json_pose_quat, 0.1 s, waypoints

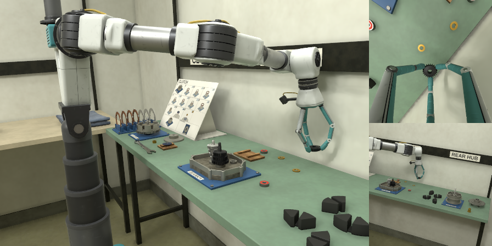R 699 -443 82, 12 -4 -99, 99 9 11, 34, tips 0 -24 198, 18 12 198, -22 13 199. Base. Camera -118 -1145 416, 43 88 -22, 89 -45 -6
{"arm": {"position": [0.699, -0.443, 0.082], "rotation": [0.057, 0.674, 0.736, 0.025], "gripper": 0.034, "thumb": [0.000, -0.024, 0.198], "index": [0.018, 0.012, 0.198], "middle": [-0.022, 0.013, 0.199]}, "base": [0.000, 0.000, 0.000]}

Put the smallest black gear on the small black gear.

{"arm": {"position": [0.683, -0.433, 0.118], "rotation": [0.107, 0.691, 0.713, 0.058], "gripper": 0.020, "thumb": [0.000, -0.005, 0.193], "index": [0.000, 0.000, 0.191], "middle": [0.000, -0.004, 0.191]}}
